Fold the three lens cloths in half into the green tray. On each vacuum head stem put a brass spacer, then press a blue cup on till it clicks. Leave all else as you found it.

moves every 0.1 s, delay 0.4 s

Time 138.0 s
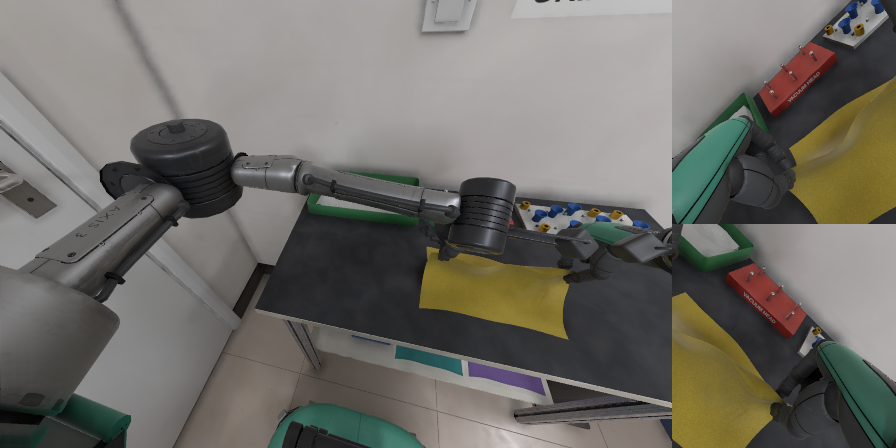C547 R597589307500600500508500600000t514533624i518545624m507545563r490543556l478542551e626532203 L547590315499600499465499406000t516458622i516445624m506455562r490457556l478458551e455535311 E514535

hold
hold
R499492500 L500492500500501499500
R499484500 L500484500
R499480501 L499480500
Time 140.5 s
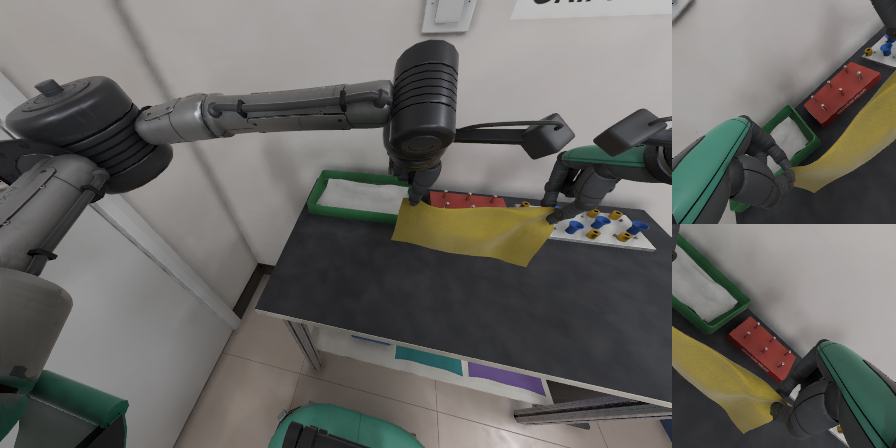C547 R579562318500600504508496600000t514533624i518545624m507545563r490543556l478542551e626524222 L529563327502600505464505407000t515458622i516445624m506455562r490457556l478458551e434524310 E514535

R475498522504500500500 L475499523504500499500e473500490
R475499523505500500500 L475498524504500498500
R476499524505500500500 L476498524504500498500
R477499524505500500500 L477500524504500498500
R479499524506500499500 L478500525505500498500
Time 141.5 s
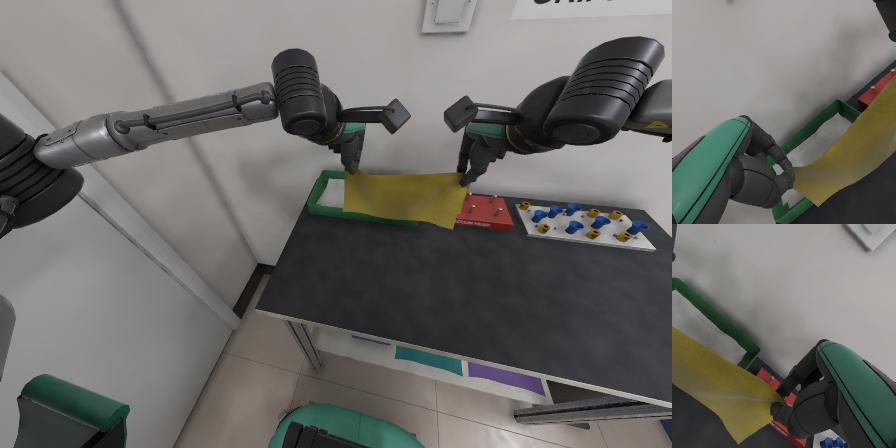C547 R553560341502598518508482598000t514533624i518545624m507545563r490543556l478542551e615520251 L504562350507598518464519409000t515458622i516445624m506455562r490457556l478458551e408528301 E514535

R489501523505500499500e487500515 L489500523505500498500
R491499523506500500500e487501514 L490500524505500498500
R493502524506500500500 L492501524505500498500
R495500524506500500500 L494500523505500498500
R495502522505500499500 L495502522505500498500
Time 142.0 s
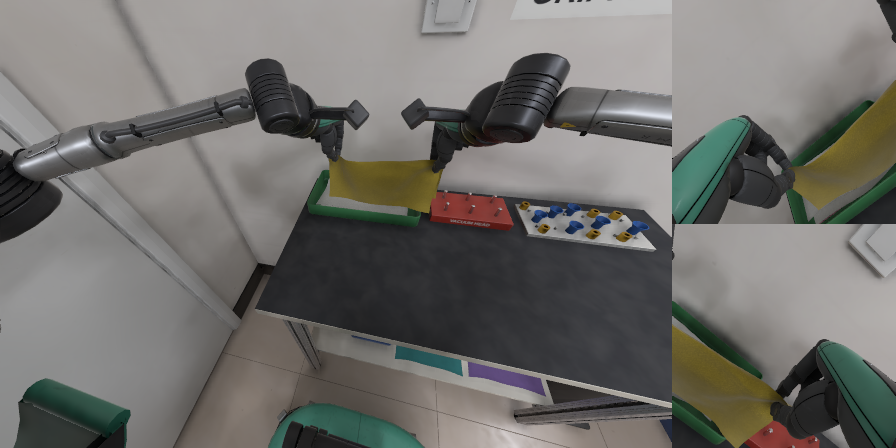C547 R546561353502597526508474596000t514533624i518545624m507545563r490543556l478542551e607520261 L496562361510596525465527410000t515458622i516445624m506455562r490457556l478458551e403530297 E514535

R496501521505500499500 L497501522505500498500e501501501
R498501521505500500500 L498501521504500498500
R500501520505500500500 L499501519504500498500
R500501518504500500500 L499501518504500498500
R501502517504500500500 L500501516504500499500
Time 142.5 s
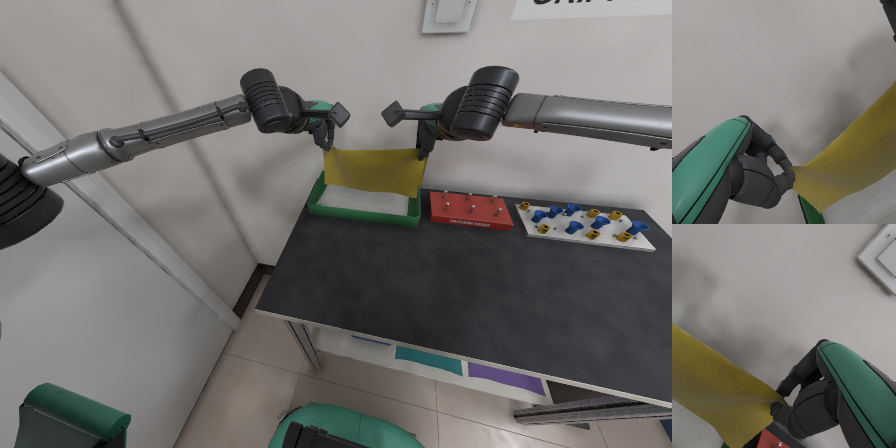C547 R542561366503594535508465593000t514533624i518545624m507545563r490543556l478542551e601521268 L492562374513594533466535413000t515458622i516445624m506455562r490457556l478458551e402532297 E514535

R501502516504500500500 L501501516504500499500
R502502515504500499500 L502502516504500499500
R503503515504501499500 L503503515503500498500
R503504515503500500500 L503504514503500498500
R503503514503500500500 L503503514503500499500
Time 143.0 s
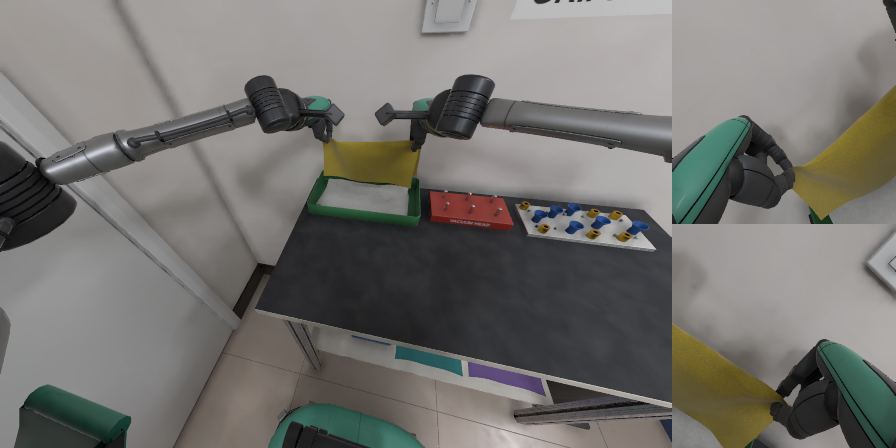C547 R541562377503591542507458590000t514533624i518545623m507545563r490543556l478542551e596524272 L491563386516590540467543416000t515458622i516445624m506455562r490457556l478458551e404533299 E514535

R502501508 L502502509
hold
hold
hold
R500500500
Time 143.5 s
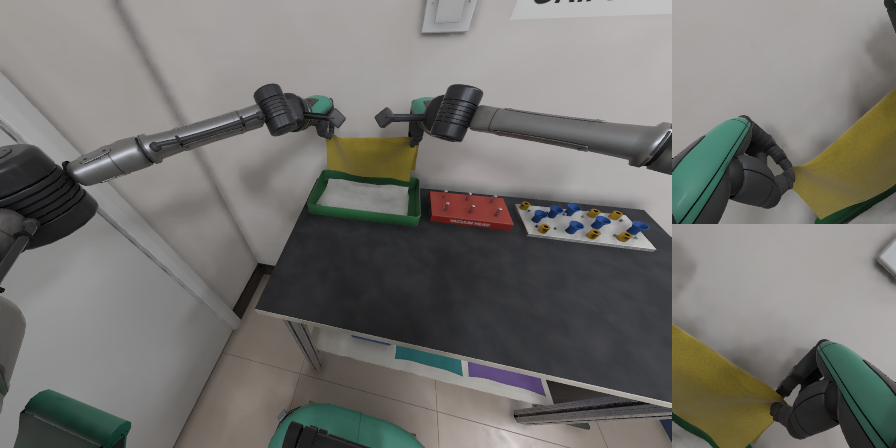C547 R542563386504588547507453588000t514533624i518545623m507545563r490543556l478542551e592526274 L493564394518588545468548418000t515458622i516445624m506455562r490457556l478458551e408535301 E514535

hold
hold
hold
hold
hold
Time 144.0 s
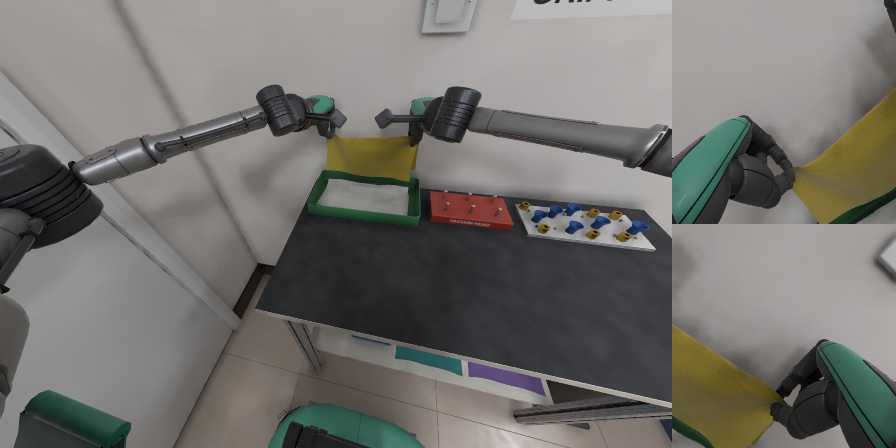C547 R542564386504588548507452587000t514532624i518545623m507545563r490543556l478542551e592527275 L493565395518587545468549419000t515458622i516445624m506455562r490457556l478458551e409536301 E514535

hold
hold
hold
hold
hold
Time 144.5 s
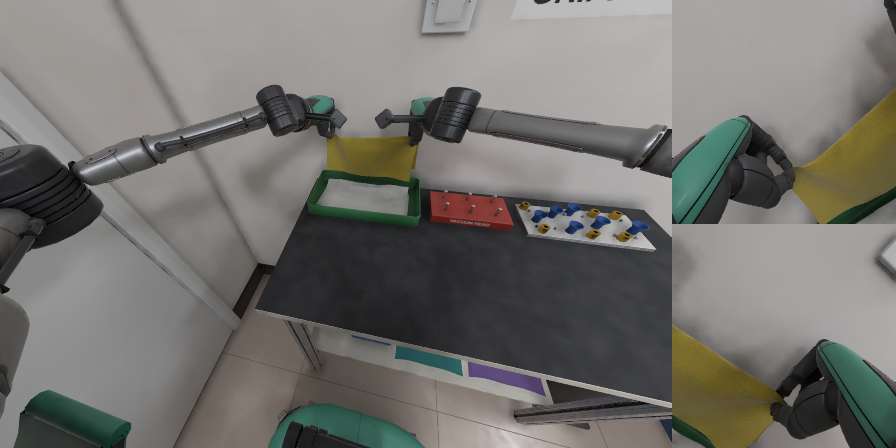C547 R542564387504588548507452587000t514532624i518545623m507545563r490543556l478542551e592527275 L493565395518587545468549419000t515458622i516445624m506455562r490457556l478458551e409536301 E514535

hold
hold
R500502501 L499501500500499500500
R500504503 L499503500
R500506504 L499505500
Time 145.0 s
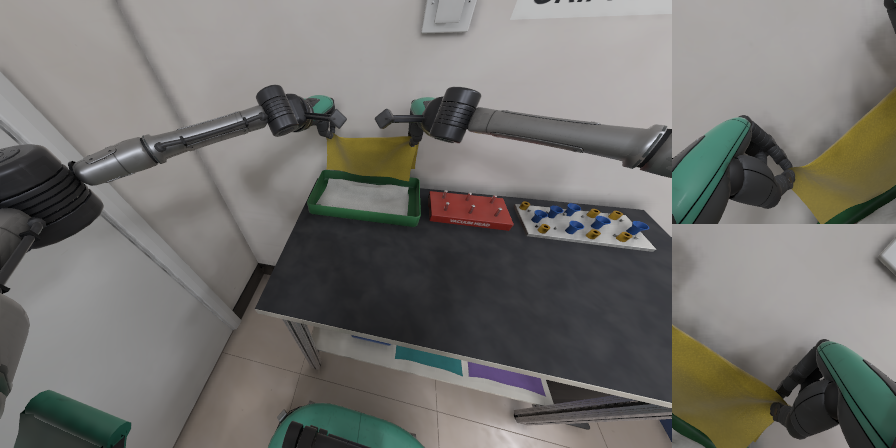C547 R542564387504588548507452587000t514532624i518545623m507545563r490543556l478542551e592527275 L493565395518587545468549419000t515458622i516445624m506455562r490457556l478458551e409536301 E514535

R500506503 L499506500
R500506502 L499505500
R501506502 L500505500
R501507501 L500505500
R500508501 L500507500e501499501
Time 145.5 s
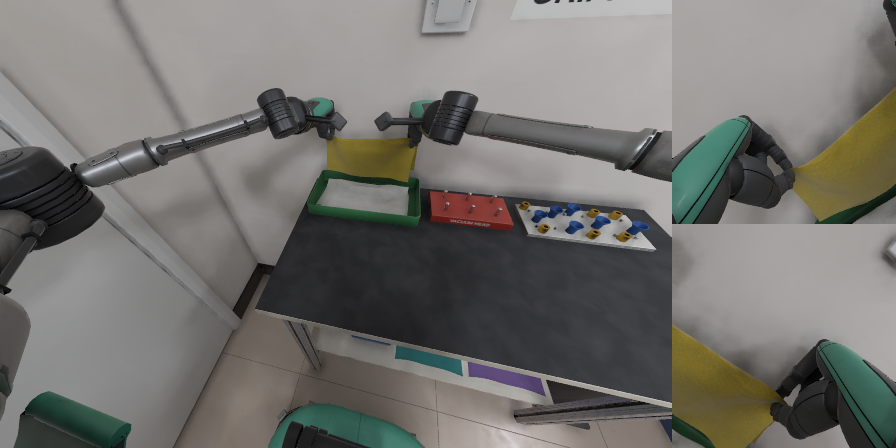C547 R542566388504588548507452587000t514533624i518545623m507545563r490543556l478542551e591528275 L493566395517587545469549418000t515458622i516445624m506455562r490457556l478458551e409536301 E514535

R500508501 L500507500499500500500
R500508501 L500507500
R500508500499500500500 L500507499499500501500
R500508499 L500508499499500501500
R500508498498500500500 L499507498498500501500
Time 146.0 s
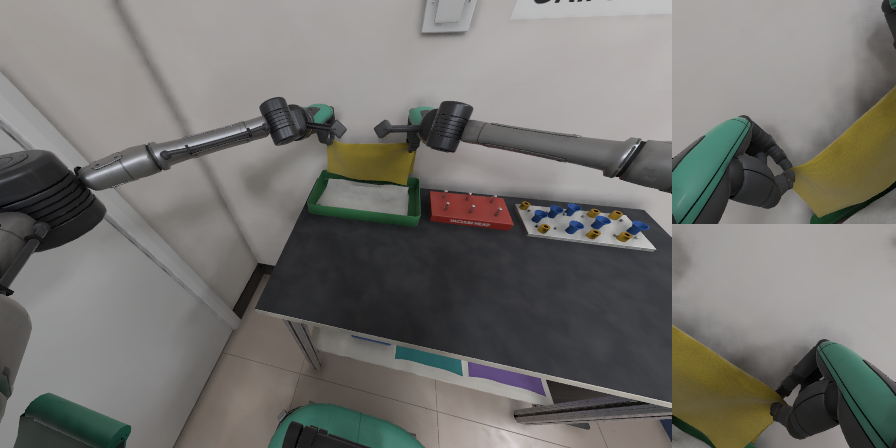C547 R542569389504588548507452587000t514533624i518545623m507545563r490543556l478542551e590529276 L492570395517587545469549418000t515458622i516445624m506455562r490457556l478458551e409537301 E514535

R499508496497501501500 L499507497497500501500
R498507494496501501500 L499507495496500501500
R498507492495500500500 L499507493496500502500
R499507492495499500500 L499507493496500502500
R499508493495500501500 L499507494496500502500
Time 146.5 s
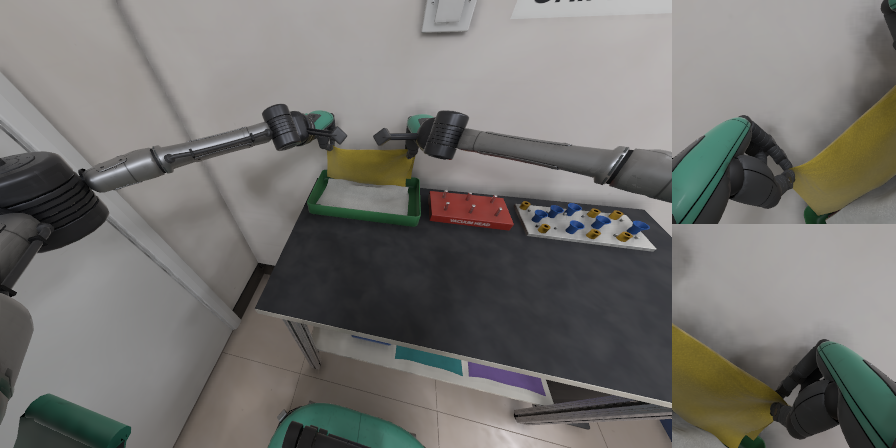C547 R543574388504589546507454588000t514533624i518545623m507545563r490543556l478542551e590531276 L492574395516589543468546417000t515458622i516445624m506455562r490457556l478458551e409538301 E514535

R498509495495500501500 L499508495495500502500
R498509495495500500500 L499508495495500502500
R498509494494500500500 L499509494494500502500
R498508493494500501500 L499509492494500502500
R498508492494500501500 L498508491494500502500
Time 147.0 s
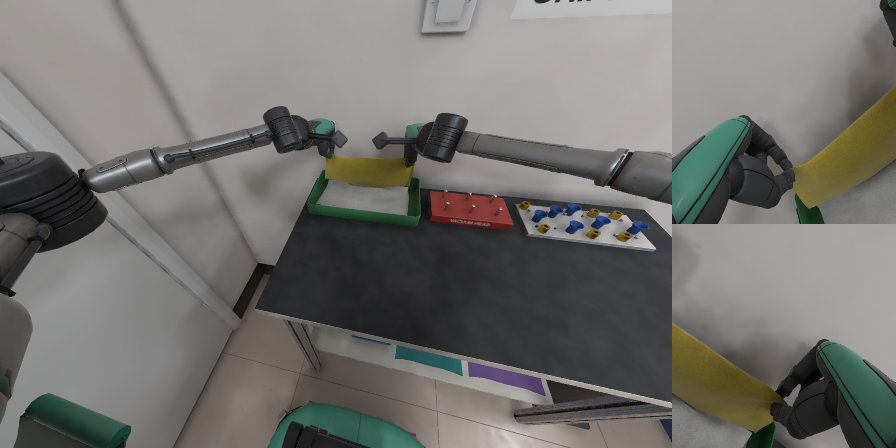C547 R542578385503592538508462592000t514533624i518545623m507545563r490543556l478542551e590531276 L492578391513592536467539414000t515458622i516445624m506455562r490457556l478458551e409538301 E514535

R498508491494500501500 L498508491494500502500
R498508491494500500500 L498509491494500502500
R498508491494500500500 L498509490494500502500i503514494
R497508491494500501500 L498509490494500503500
R497508491493500501500 L498508490495500502500
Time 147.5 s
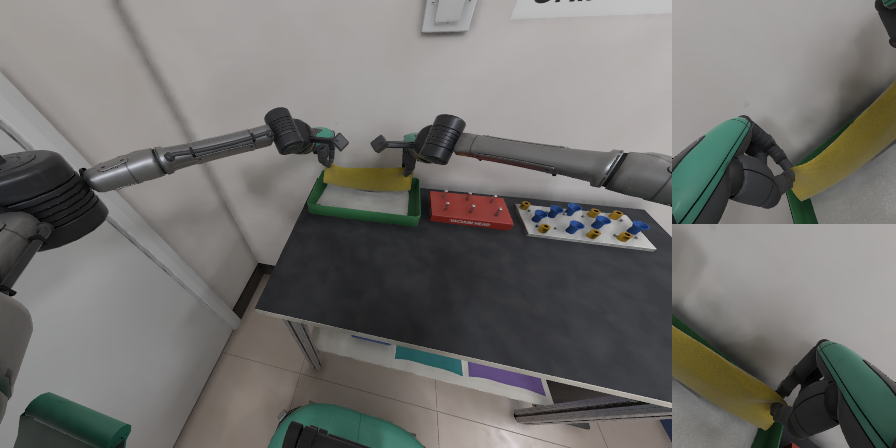C547 R541583381502596528508471595000t514533624i518545623m507545563r490543556l478542551e589532276 L491583387510596526466528410000t515457622i516445624m506455562r490457556l478458551e409537301 E514535

R498508492493500500500 L499508491495500502500
R498508492494500500500 L498509492494500502500e501497501
R498508493494500501500 L499509493494500502500e503496502
R499508493494500501500 L499508493494500502500
R499506494495500501500 L499507493495500502500
